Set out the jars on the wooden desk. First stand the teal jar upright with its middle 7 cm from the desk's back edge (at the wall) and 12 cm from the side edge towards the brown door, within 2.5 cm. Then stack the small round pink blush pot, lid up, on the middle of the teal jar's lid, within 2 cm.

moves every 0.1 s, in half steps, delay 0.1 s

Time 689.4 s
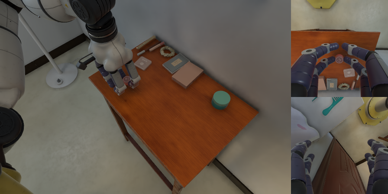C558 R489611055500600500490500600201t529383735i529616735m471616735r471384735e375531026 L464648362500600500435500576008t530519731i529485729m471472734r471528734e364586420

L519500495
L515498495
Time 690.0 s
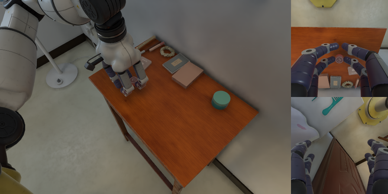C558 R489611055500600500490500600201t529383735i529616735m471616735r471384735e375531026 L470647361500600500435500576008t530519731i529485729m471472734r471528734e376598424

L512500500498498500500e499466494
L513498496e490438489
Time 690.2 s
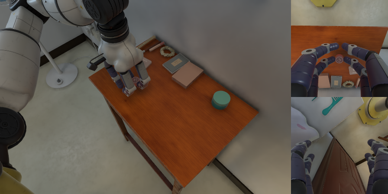C558 R489611055500600500490500600201t529383735i529616735m471616735r471384735e375531026 L471647361500600500434500576008t530519731i529485729m471472734r471528734e377596423

L517496493500500500500e496434488
L517498493e500446490
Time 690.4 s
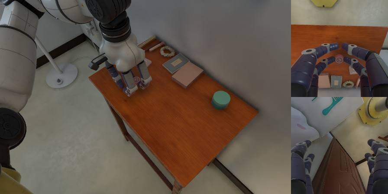C558 R489611055500600500490500600201t529383735i529616735m471616735r471384735e375531026 L473647360499600500434499575008t530519731i529485729m471472734r471528734e376588422

L517494493
L519496495
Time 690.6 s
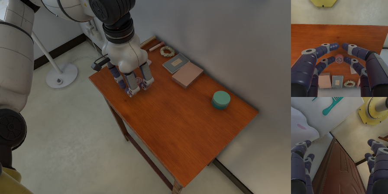C558 R489611055500600500490500600201t529383735i529616735m471616735r471384735e375531026 L474647360499600500435499576008t530519731i529485729m471472734r471528734e377582421

L533494493e507436483
L545492489e513400469
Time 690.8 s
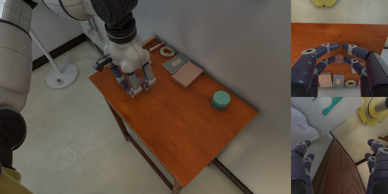C558 R489611055500600500490500600201t529383735i529616735m471616735r471384735e375531026 L477647359499600500434499575008t530519731i529485729m471472734r471528734e378575419

L554490485e525382457
L558492484e529396457
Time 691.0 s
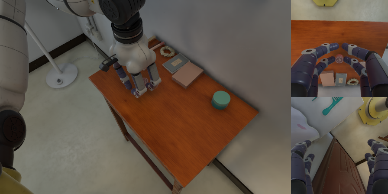C558 R489611055500600499490501600201t529383735i529616735m471616735r471384735e375531026 L483646357498600501435498576008t530519731i529485729m471472734r471528734e381561414

L566492483
L578488481
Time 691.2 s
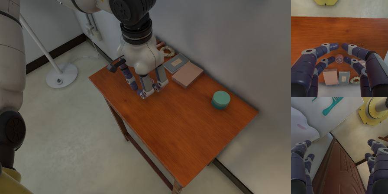C558 R489611055500600499490501600201t529383735i529616735m471616735r471384735e375531026 L489645356498600501435498576008t530519731i529485729m471472734r471528734e387551409

L588486478
L599486476
